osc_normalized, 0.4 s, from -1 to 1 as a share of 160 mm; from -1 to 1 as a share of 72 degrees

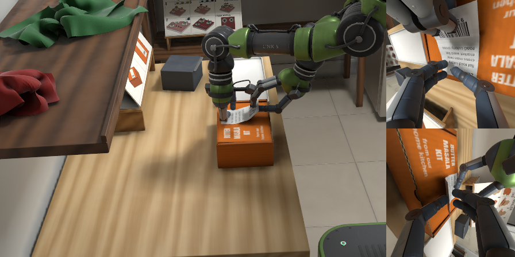R 442 11 113, 85 -2 -52, 52 0 85, 6, tips 0 -12 144, 12 11 146, -12 11 146. L 522 -1 94, -10 -52 -85, 19 83 -53, 6, tips 0 10 144, 12 -14 147, -12 -13 146. Base. Camera 525 1422 912, 6 -85 -52, -100 -2 -8

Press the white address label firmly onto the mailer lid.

[-0.032, 0.001, 0.001, 0.000, 0.000, 0.000, 0.46, 0.000, -0.066, 0.003, 0.000, 0.023, 0.001, 0.000, 0.016, 0.003, 0.000, 0.000, 0.000, 0.000, 0.000, 0.000, 0.46, 0.000, 0.027, 0.002, 0.000, 0.000, 0.000, 0.000, 0.000, 0.000, 0.000, 0.000, 0.000]
